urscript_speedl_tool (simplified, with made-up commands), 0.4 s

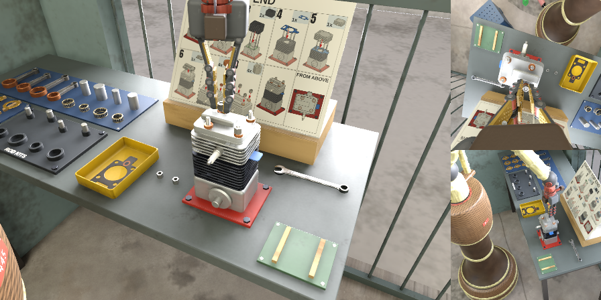R -12 317 556, 0 100 0, -99 0 13, 12. Camera 542, -1 62 78, 100 1 0

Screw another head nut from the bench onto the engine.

speedl(in_tool([0.000, 0.002, 0.000, 0.00, 0.00, 0.35]), a=5)
rq_move(203)
